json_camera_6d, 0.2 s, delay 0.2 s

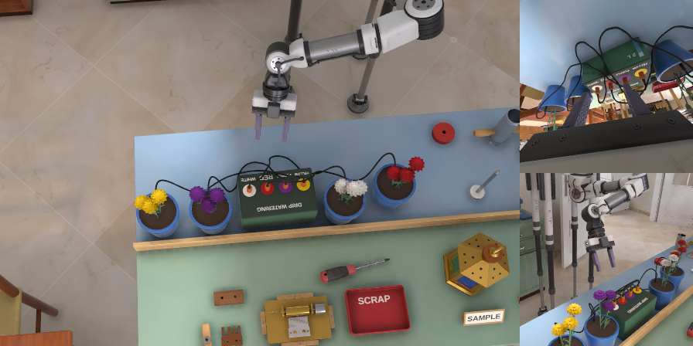R 31 -100 1653, -7 82 56, 99 11 -3, 59. Camera 1702, 1 -36 -93
{"arm": {"position": [0.031, -0.100, 1.653], "rotation": [0.085, -0.557, 0.826, 0.994, 0.107, -0.030], "gripper": 0.059}}

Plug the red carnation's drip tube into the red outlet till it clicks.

{"arm": {"position": [0.031, -0.103, 1.652], "rotation": [0.085, -0.565, 0.821, 0.994, 0.107, -0.029], "gripper": 0.059}}
